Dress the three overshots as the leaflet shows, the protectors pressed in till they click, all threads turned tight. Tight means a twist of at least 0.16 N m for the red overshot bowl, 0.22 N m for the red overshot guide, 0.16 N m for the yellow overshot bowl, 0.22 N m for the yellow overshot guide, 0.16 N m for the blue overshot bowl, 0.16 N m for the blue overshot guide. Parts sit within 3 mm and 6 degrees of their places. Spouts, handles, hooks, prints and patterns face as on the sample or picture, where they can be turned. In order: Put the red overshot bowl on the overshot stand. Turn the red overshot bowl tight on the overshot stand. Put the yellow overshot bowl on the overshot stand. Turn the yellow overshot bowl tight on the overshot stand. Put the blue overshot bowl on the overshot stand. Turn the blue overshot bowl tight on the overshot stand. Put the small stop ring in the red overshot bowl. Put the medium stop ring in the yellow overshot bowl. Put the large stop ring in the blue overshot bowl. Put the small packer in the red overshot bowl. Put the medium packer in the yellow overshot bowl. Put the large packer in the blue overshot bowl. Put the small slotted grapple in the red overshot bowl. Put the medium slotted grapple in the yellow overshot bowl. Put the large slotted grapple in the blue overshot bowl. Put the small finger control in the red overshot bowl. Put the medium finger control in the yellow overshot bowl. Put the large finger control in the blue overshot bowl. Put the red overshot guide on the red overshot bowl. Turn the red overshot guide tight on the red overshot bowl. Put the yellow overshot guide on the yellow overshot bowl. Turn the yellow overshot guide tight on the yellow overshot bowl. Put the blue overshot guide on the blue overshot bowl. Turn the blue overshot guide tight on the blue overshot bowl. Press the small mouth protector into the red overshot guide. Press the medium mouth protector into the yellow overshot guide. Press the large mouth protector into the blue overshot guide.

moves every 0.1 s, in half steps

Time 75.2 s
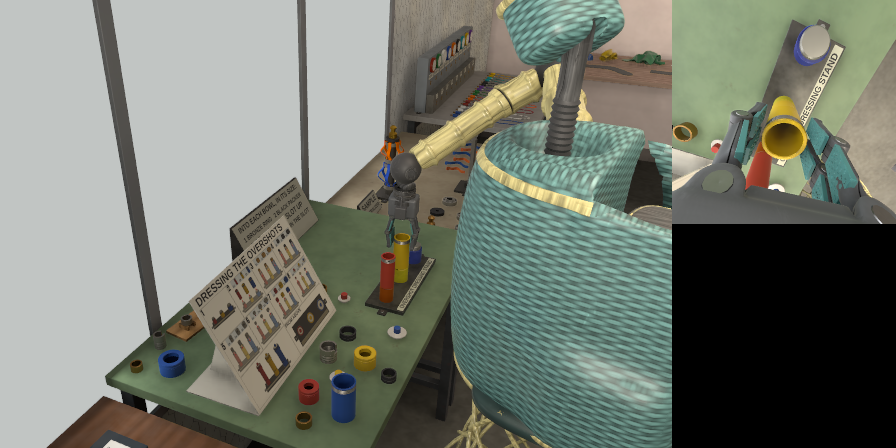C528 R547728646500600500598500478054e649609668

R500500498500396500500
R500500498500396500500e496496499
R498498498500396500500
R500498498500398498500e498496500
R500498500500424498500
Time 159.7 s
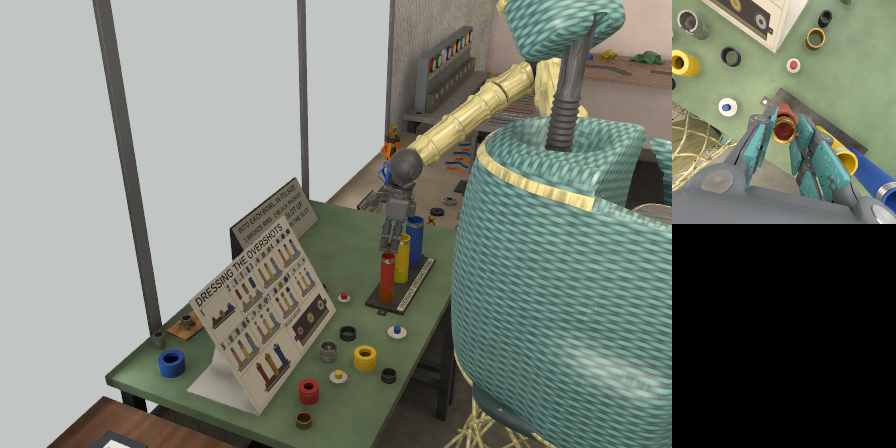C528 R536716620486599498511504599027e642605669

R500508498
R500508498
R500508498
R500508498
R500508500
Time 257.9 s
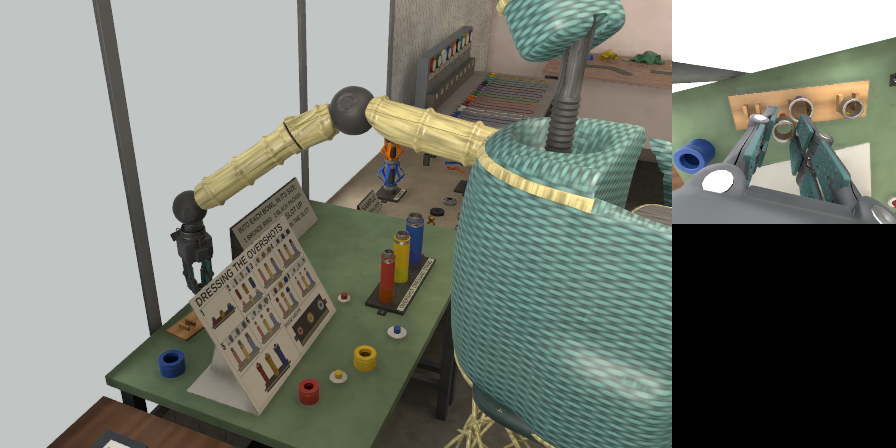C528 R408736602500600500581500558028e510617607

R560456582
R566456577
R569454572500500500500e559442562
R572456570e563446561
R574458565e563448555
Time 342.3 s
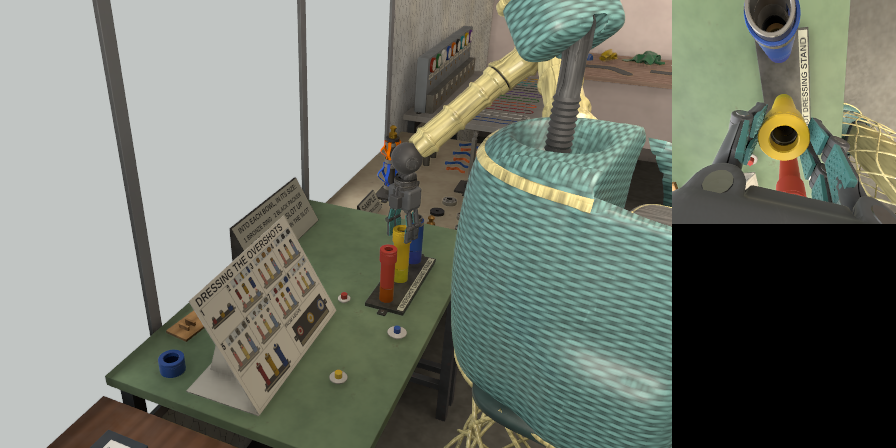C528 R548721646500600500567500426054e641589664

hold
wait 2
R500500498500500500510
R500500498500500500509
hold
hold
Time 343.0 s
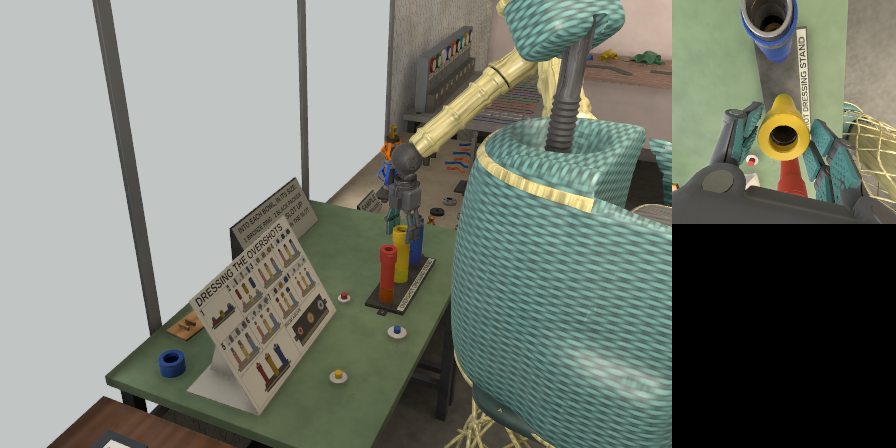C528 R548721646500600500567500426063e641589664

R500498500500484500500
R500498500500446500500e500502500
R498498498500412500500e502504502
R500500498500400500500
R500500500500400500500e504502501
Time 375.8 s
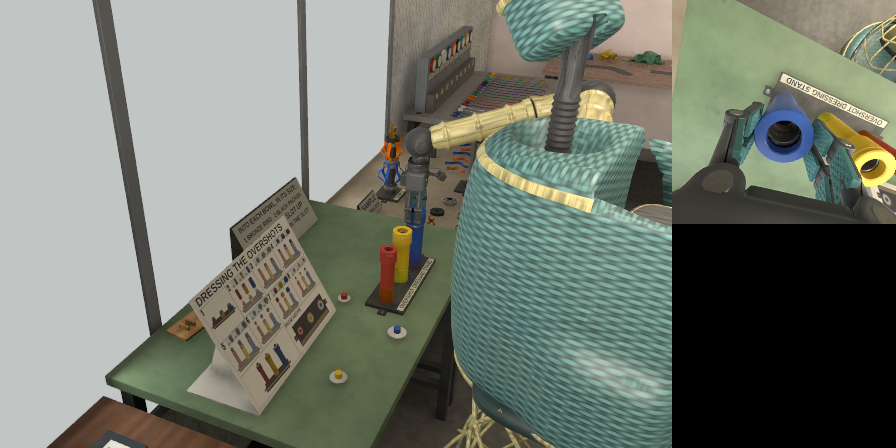C528 R559720674500600500469500405062e675628662

R500498498500580500500
R500498498500598500500
R499498496500600502500e504508499
R499498496500600502500
R499498496500600500500
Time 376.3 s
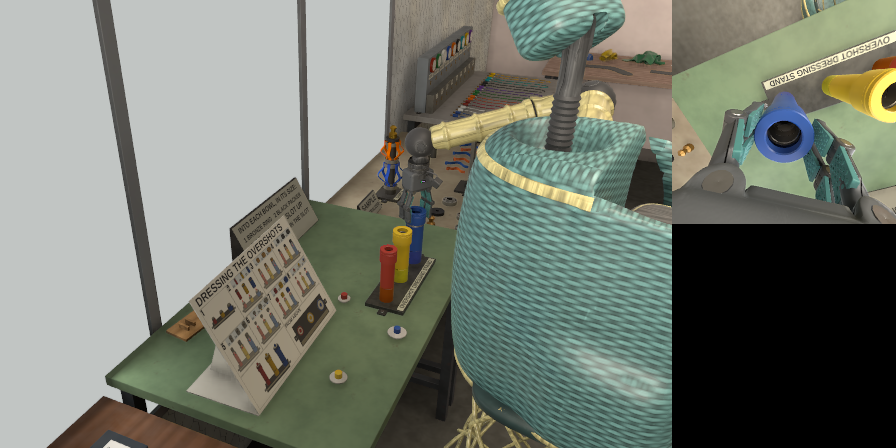C528 R559720674500600500408500460062e675629662

R499498496500602500500
R499498494500602500500
R497498494502600500500
R497498494502600502500
R497498494500600502500e502508500
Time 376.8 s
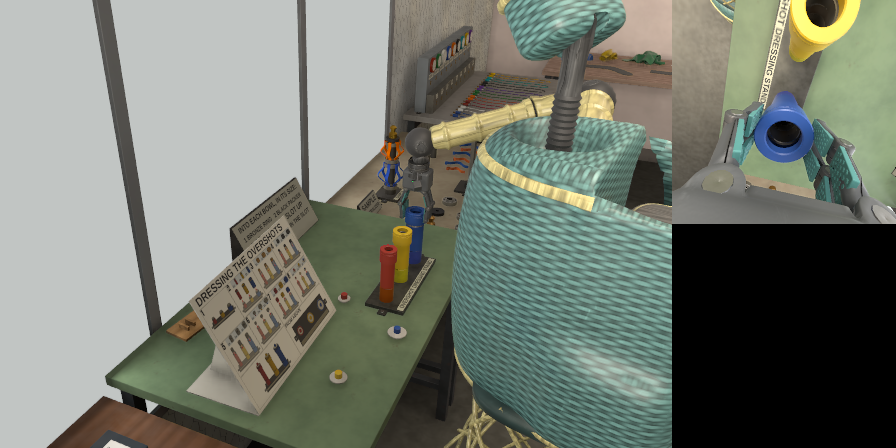C528 R560720674500600500414500551062e675628662

R497498494500600502500
R497498494502600502500
R495498495502602502500
R495498497502602502500
R495498497502600502500
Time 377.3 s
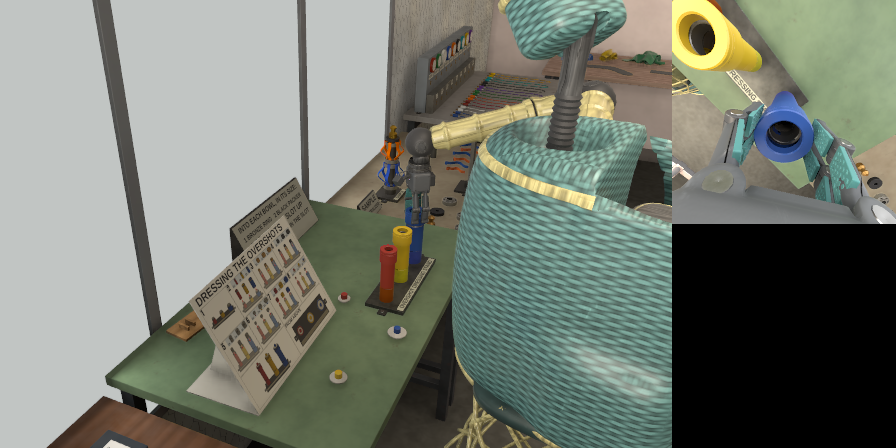C528 R560720674500600499491501600062e675628662

R493498497504602501500
R493498497504602501500
R494498499504600499500e502504500
R494498499504600499500
R494498499504602499500
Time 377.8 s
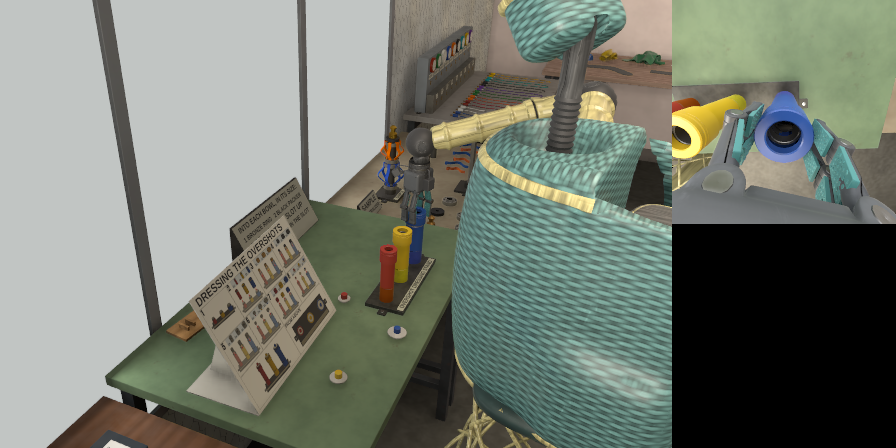C528 R560720673500600498575501566062e675629662

R496498499504600499500
R496498501504600499500
R496498501504600497500
R496498501502602498500e494502503
R496498501502602498500
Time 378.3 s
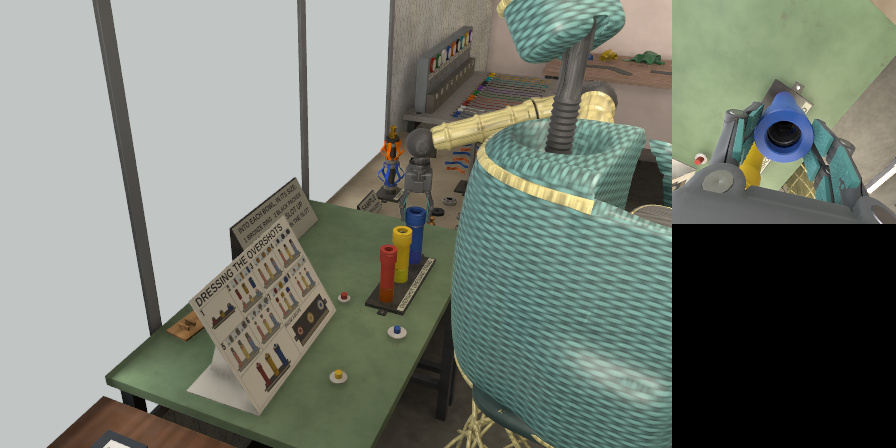C528 R560721673499600500597501477062e676629662

R496498501502600498500
R498498500500600498500
R498498500500600498500
R498498500500576498500
R498498500500534498500
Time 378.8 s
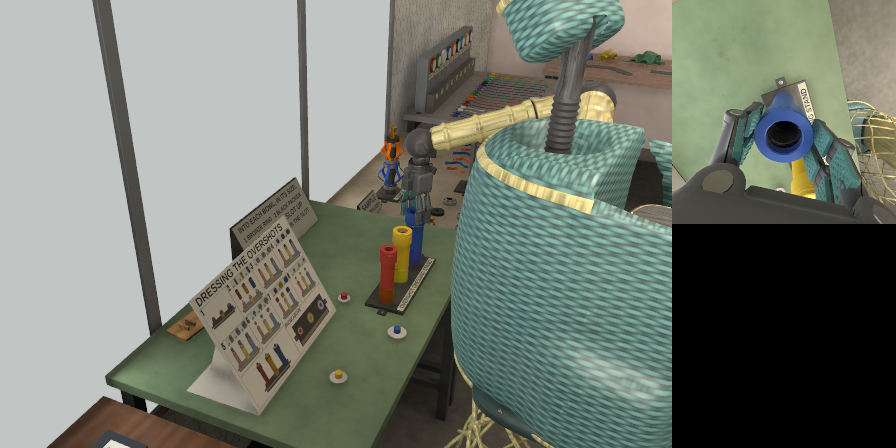C528 R559721673500600500546500411062e675629662

R500498500500508498500
hold
R500498500500500500510
R500498500500500500508
hold
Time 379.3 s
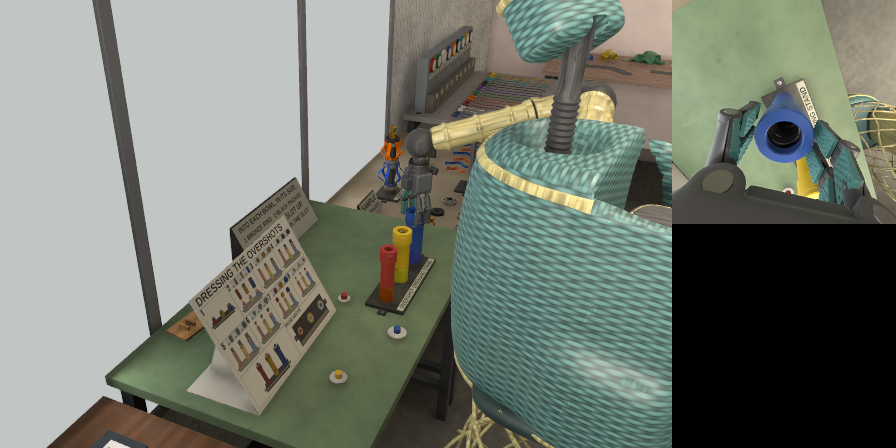C528 R559721674499600500542500409070e675629662

hold
R498500498500498498500
R500500498500472498500
R500498498500434500500e502506500
R500498498500408500500
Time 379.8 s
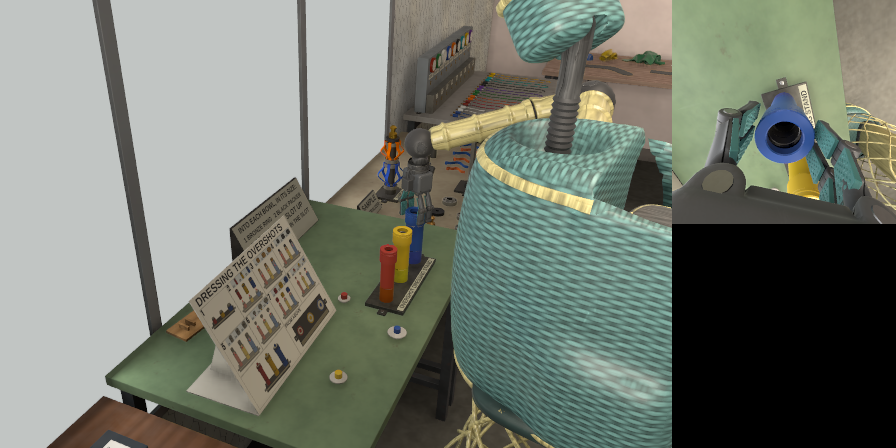C528 R559721674500600500562500421070e675629662

R500500498500400500500
R498498498500398500500
R498498498500398498500
R500500498500400498500
R500500498498400500500e502504500
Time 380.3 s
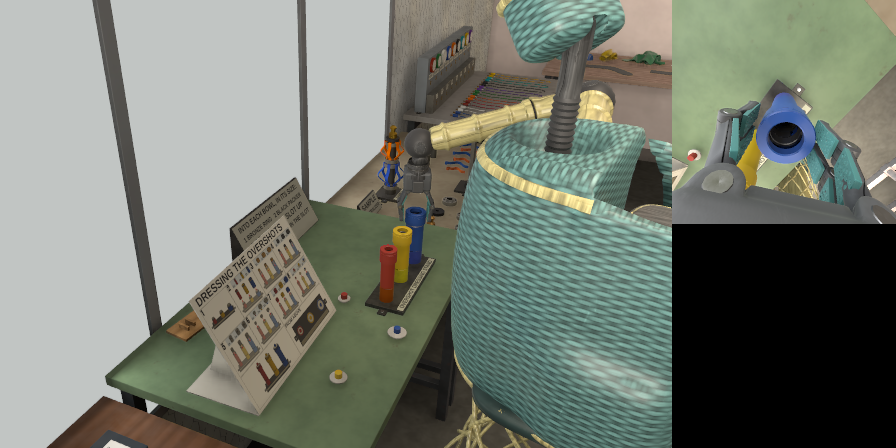C528 R559721674500600500600500504070e675628662

R500498498498398500500
R502500498500398500500
R498498498500400500500
R500498498500400498500
R500498500500398500500
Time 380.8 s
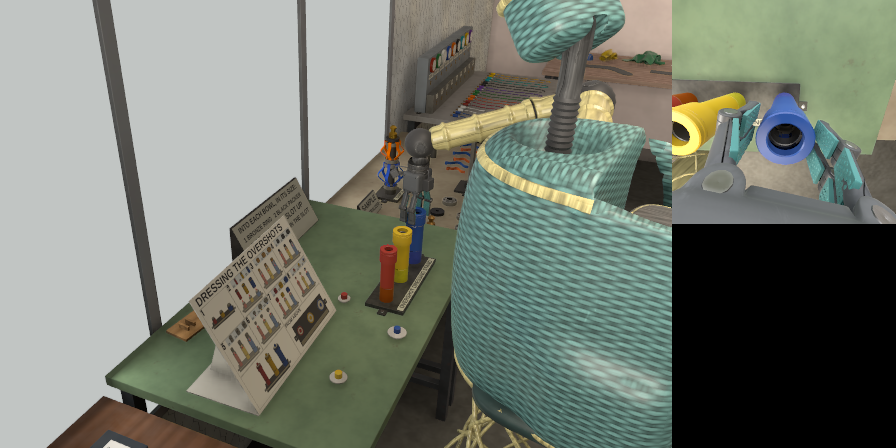C528 R559721673500600500556500583070e675628662

R500498500500400500500e502506500
R500500498500400500500
R500500498500398500500
R498498498500398500500
R500498498500400498500
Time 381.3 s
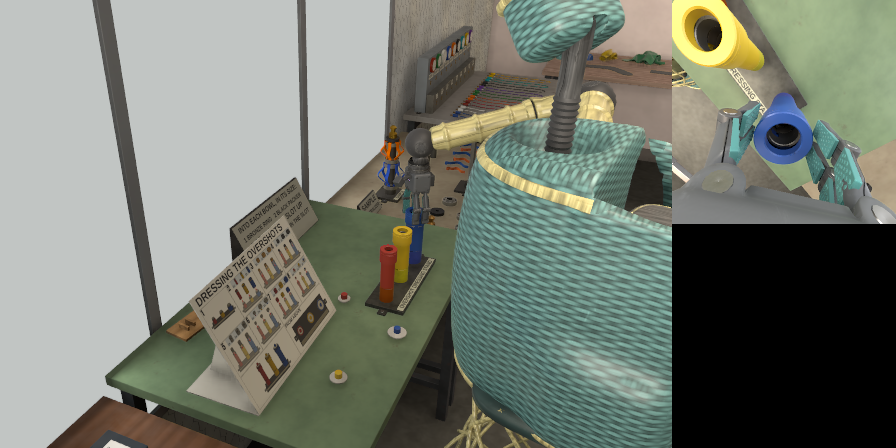C528 R559721674500600500465500594070e675629662

R500500498500400500500
R498498498500400500500
R500498498500400500500e502504500
R500500498500398500500
R502500500500398500500
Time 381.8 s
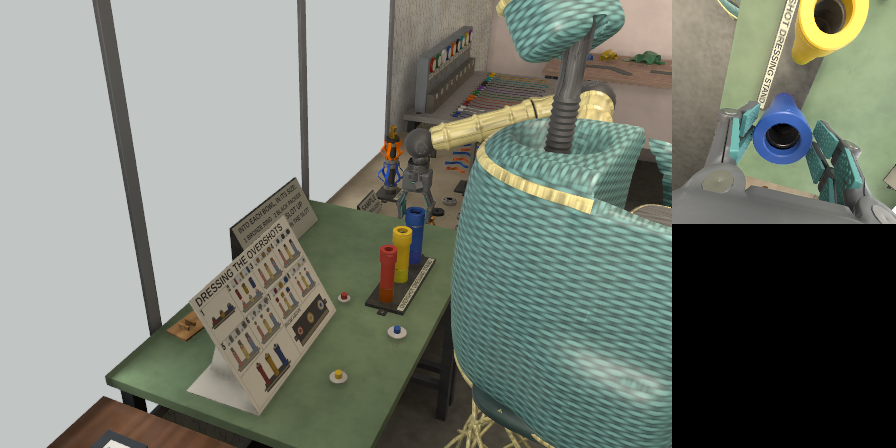C528 R559721673500600500404500527070e675629662

R500498500500400498500
R498498498500400498500
R498498498500398500500
R500500498500398500500e504506499
R502500498500400500500
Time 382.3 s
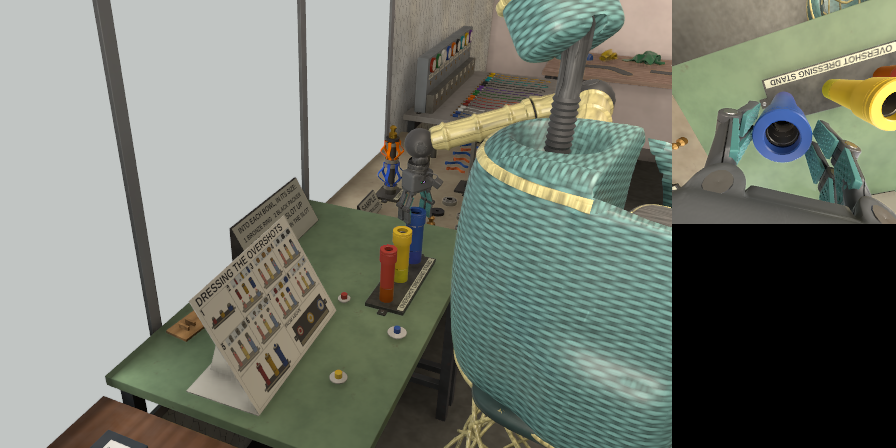C528 R559721674500600500422500438070e675628662

R502500498500400498500
R498498498500412500500
R498498498498448500500
hold
R500498500500498500500
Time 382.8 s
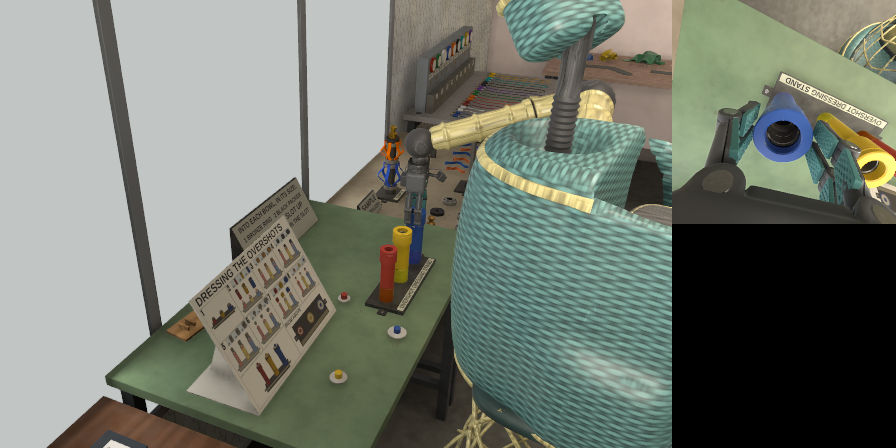C528 R559721673500600500471500404070e675628662

R500500500502500500482
R500500498
hold
hold
R499498496500514500500
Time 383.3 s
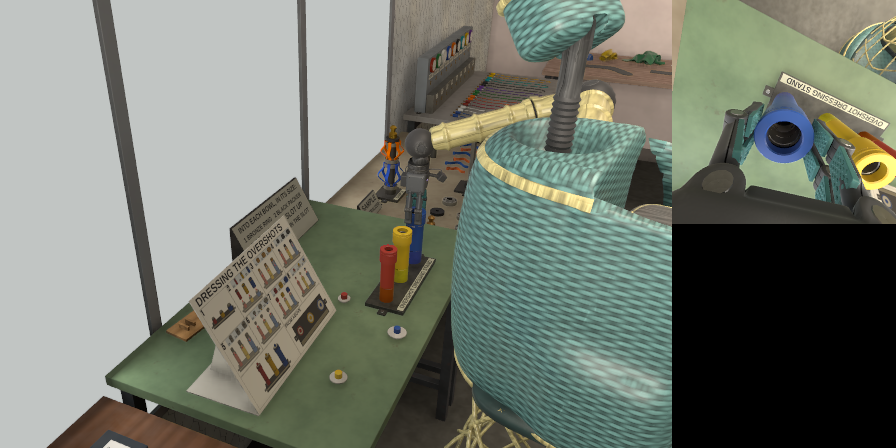C528 R559721674500600500471500404062e675628662

R499498496500550500500
R499498496500584500500
R499498496500600500500
R499498496500604500500e502504500
R499498496500602502500
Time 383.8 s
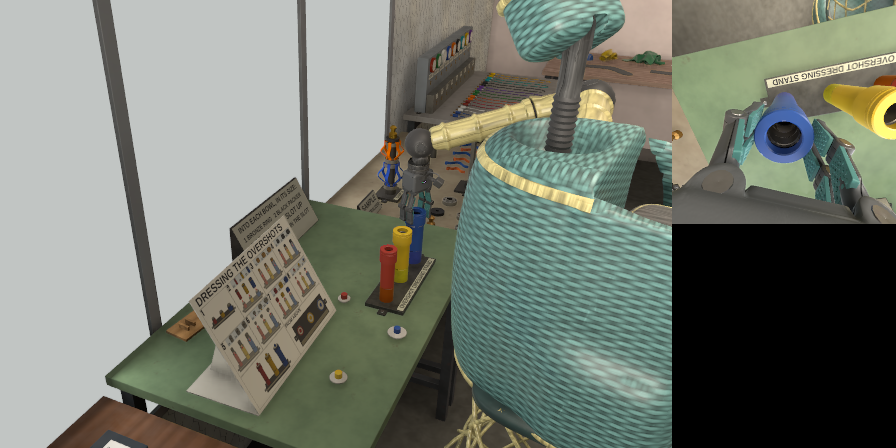C528 R559721674500600500415500447061e675628662

R497498496502602502500
R497498496502604500500
R497498496500602500500
R497498496500602500500e502504500
R497498496500602500500
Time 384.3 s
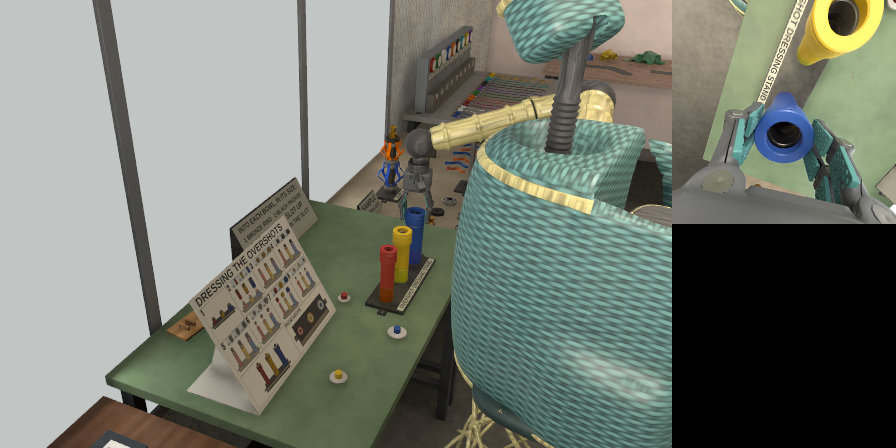C528 R560721674500600500407500537061e675628662

R497498496500602502500
R495498497500602502500
R495498497502602502500
R495498497502604502500
R495498497502604502500e502508502
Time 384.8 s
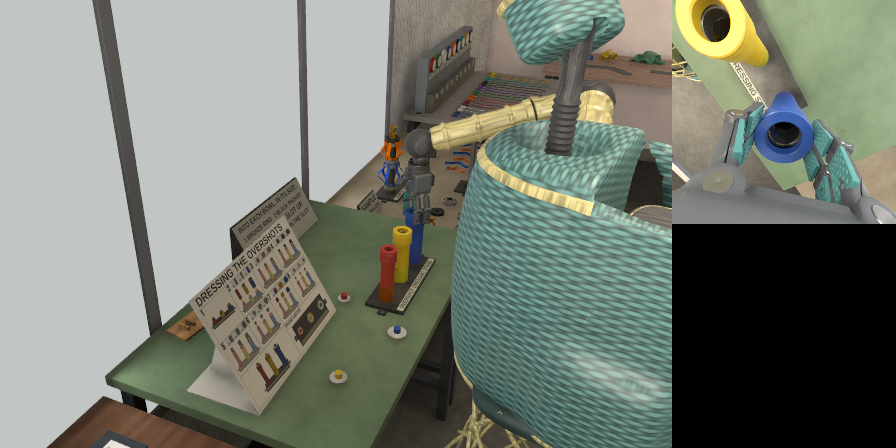C528 R560721674501600500475500597061e675628662

R495498497502602502500
R495498497502610502500
R495498497502606502500
R495498497502602502500
R495498497504602499500
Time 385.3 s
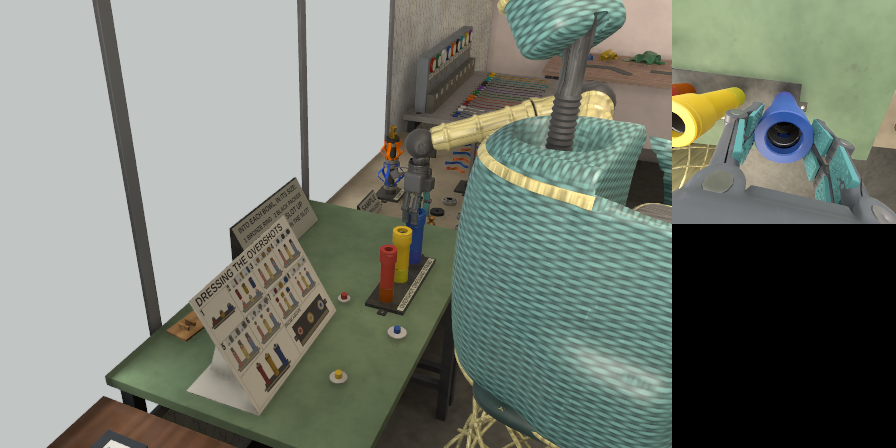C528 R560721674500600499564501577061e675629662

R496498499504602499500
R496498499504602499500
R496498499504602499500e498504500
R496498499502602500500
R496498499502602498500
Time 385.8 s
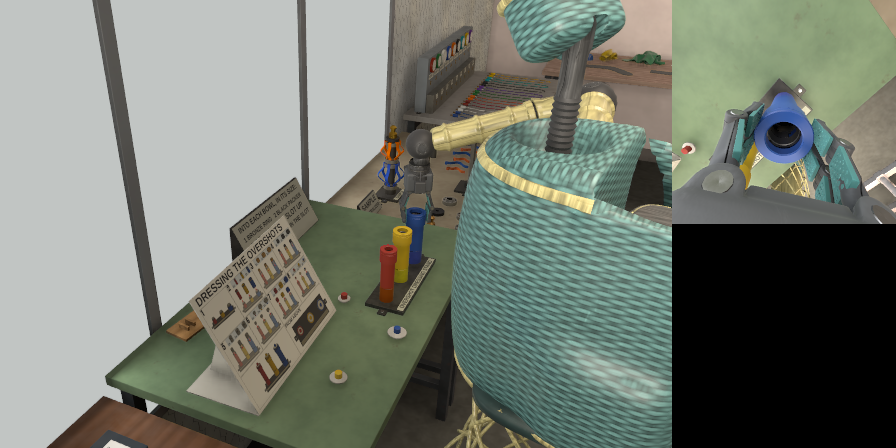C528 R560721674499600500600501493061e676630662

R496498499502602498500
R496498499502602498500
R498498498500602500500
R498498498500600500500e498502500
R498498498500568500500
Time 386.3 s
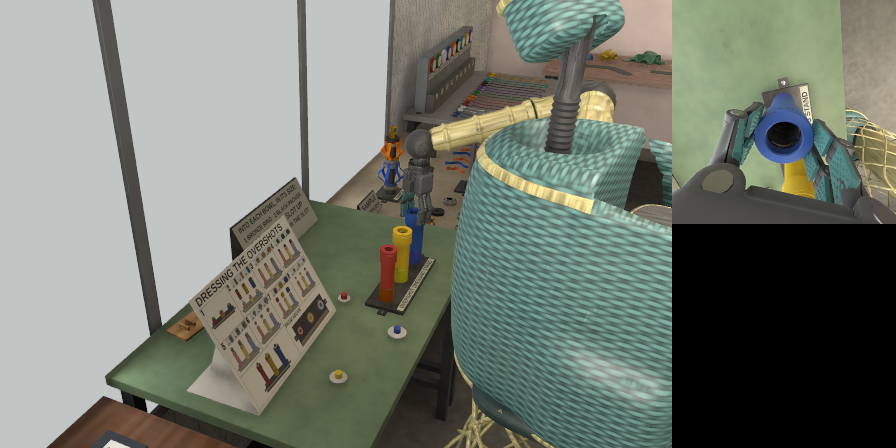C528 R559721674500600500553500415061e675629662

R498498498500528500500
hold
hold
R498498498500500500510
R498498498500500500509
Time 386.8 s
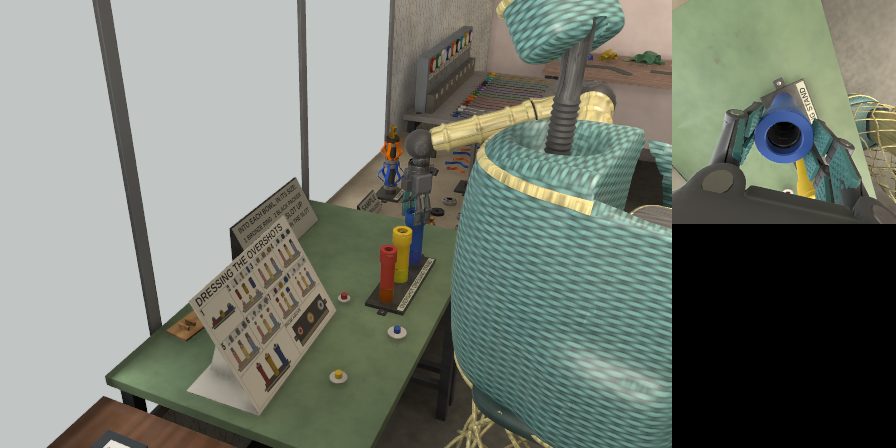C528 R559721674500600500542500409062e675629662

hold
hold
R500500498500496500500
R500500498500468500500
R500498498500434500500
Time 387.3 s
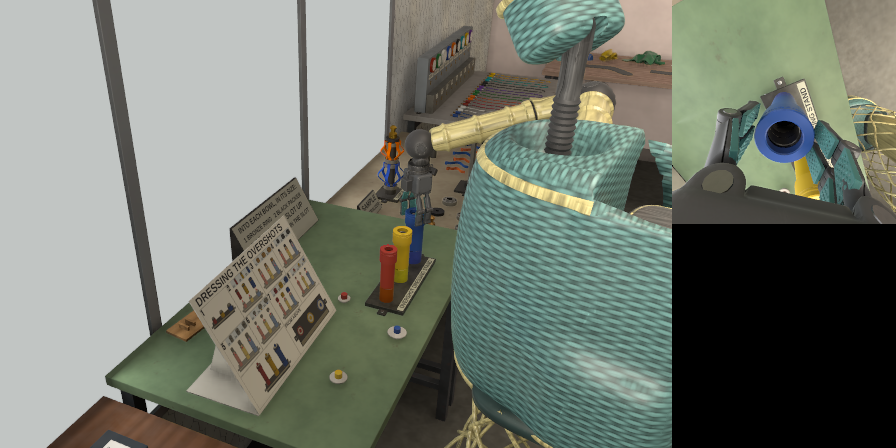C528 R559721674500600500551500414070e675629662

R500498500500416500500
R500500500500412498500
R500500498500410498500e500506502
R500500498500410500500
R502500498500410500500
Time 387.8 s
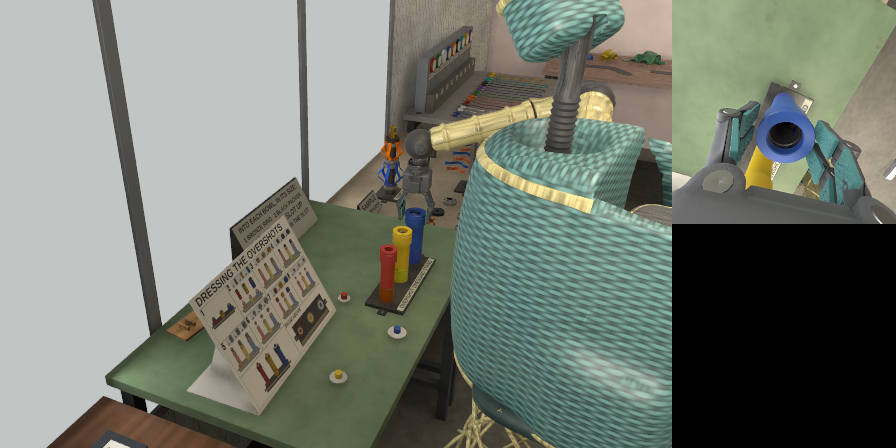C528 R559722674500600500597500478070e675630662

R500498498500410500500
R498498498500410500500
R498500498500414498500
R500498498500440498500
R500498498500476500500
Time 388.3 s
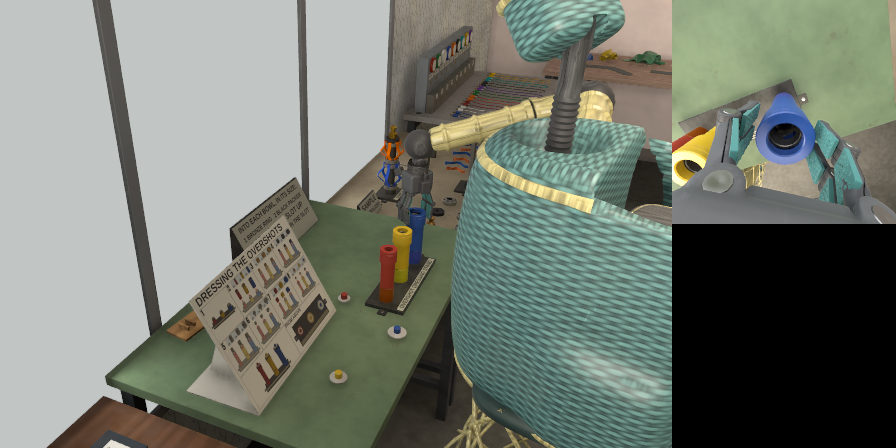C528 R559721674500600500586500550070e675629663

hold
R500498498500500500482
hold
hold
R498500498
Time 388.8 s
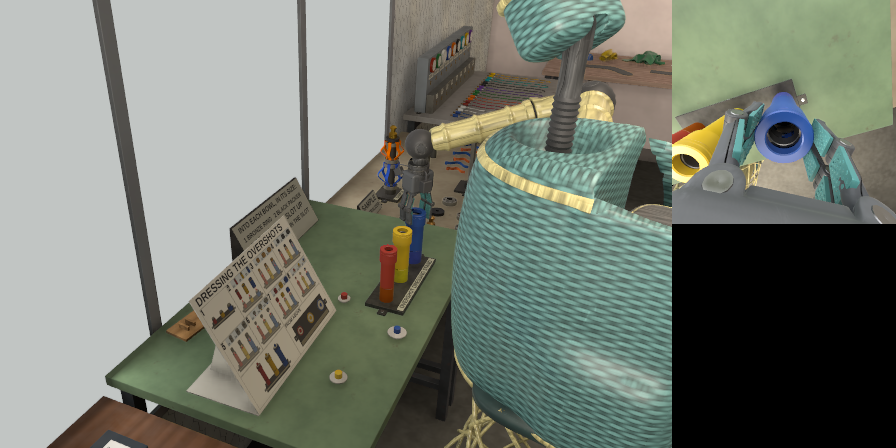C528 R560721674500600500585500552061e675629662

R498500498500504500500
R498500498500536502500
R498500498500576502500
R498500498500600502500
R498500498500606502500e502508500
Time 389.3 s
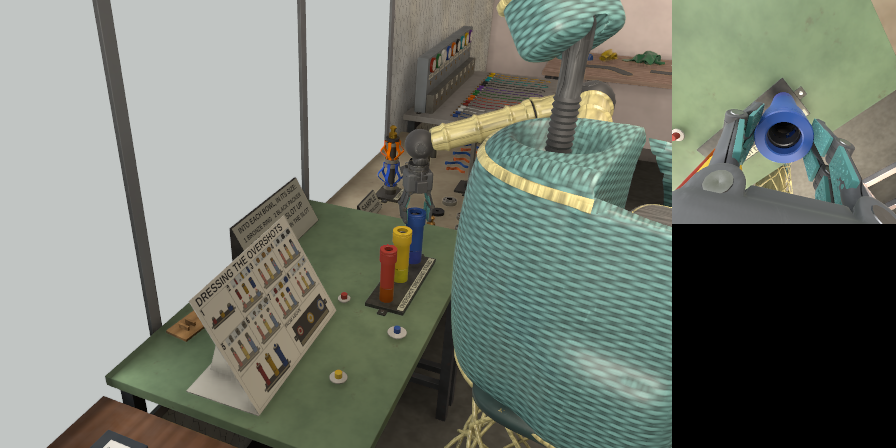C528 R560721674500600500600500508061e675629662

R498500498502606502500
R498500498502604502500
R498500498502570502500
R498500498500528502500
hold
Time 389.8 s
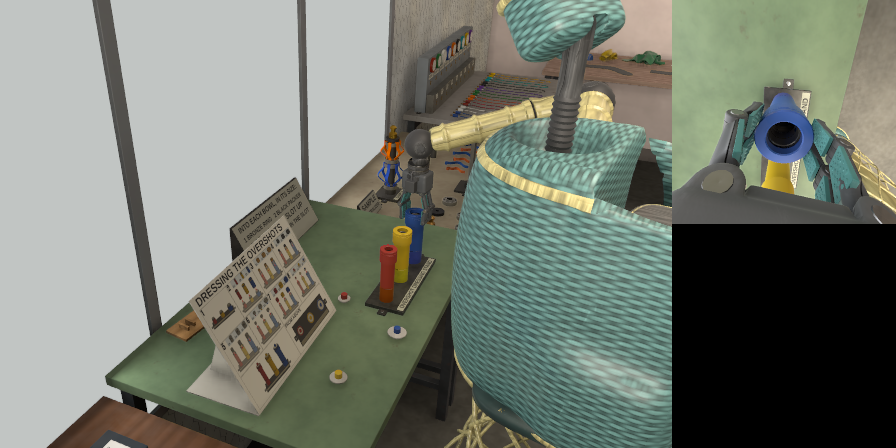C528 R560721674501600500581499441061e675629662

hold
R498500498500514502500
R498500498500528502500
R498500498502520502500
hold
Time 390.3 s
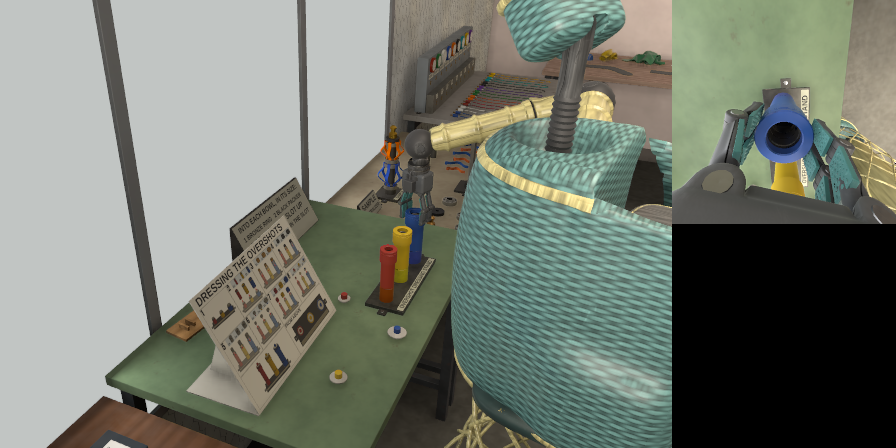C528 R560721674501600500572499430061e675629662

hold
R498500498500510502500
R498500498500522502500
R498500498502526502500
R498500498502524502500
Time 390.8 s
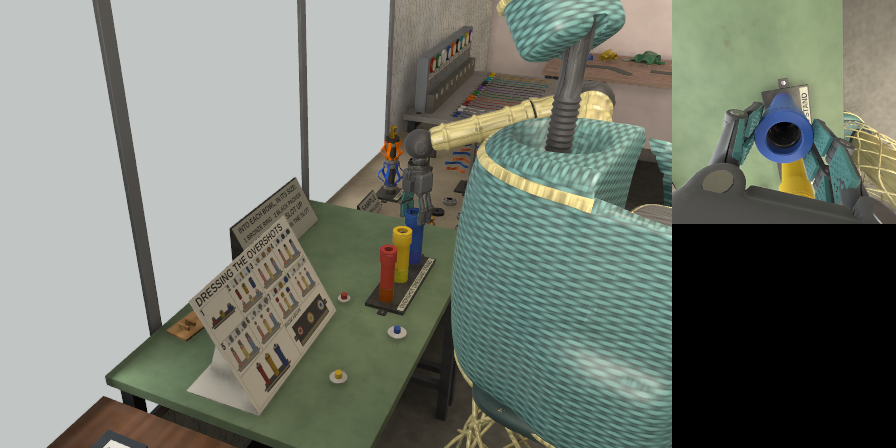C528 R560721674501600500562499421061e675629662

R498500498502516502500
hold
hold
R498500498502510502500
R498500498502522502500
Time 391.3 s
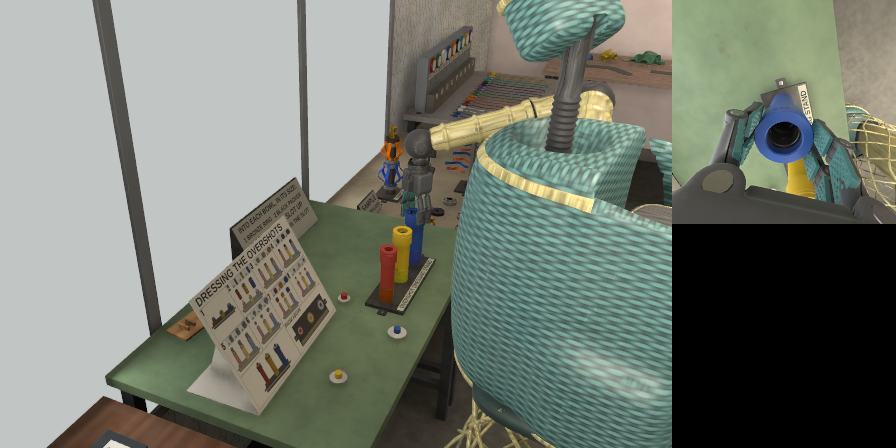C528 R560721674501600499553499415061e675629662

R498500498502526502500
R498500498502524502500
R498500498502514502500
hold
hold
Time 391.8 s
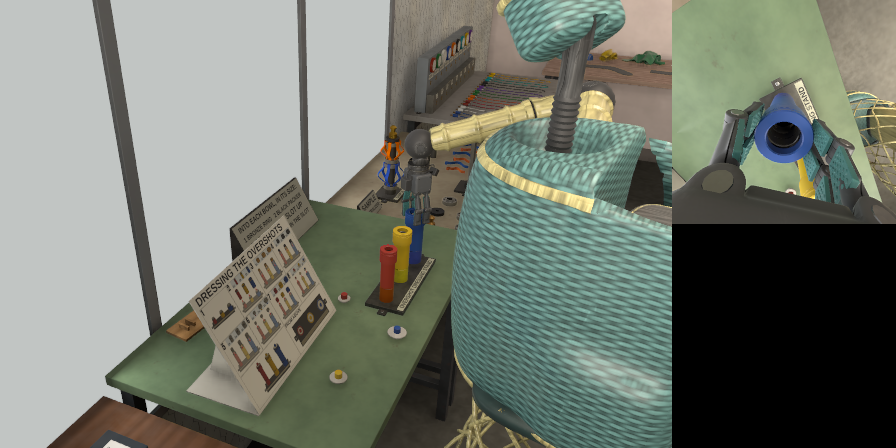C528 R560721674501600499539499408061e675629662

R498500498502500502510
R498500498502500502509
hold
hold
R500498498500492500500
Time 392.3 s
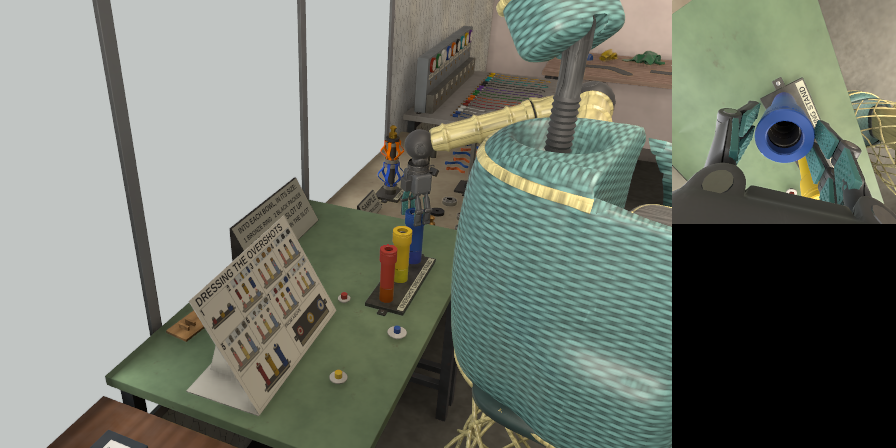C528 R559722674500600500539500408070e675629662

R500498498500458500500
R500500498500420500500e502506500
R500500498500402500500
R500500498500398500500
R500498498500396498500
